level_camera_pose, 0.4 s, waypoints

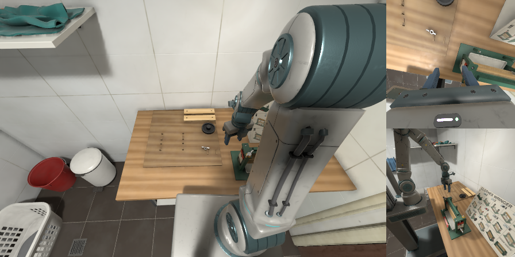R 179 575 389, 0 100 0, 94 0 34, 56. Base. Camera 1567, 0 78 62, 100 0 0
R545644347500600500594500534056 B500500500

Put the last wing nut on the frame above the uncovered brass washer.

R519673365500600500599500486056
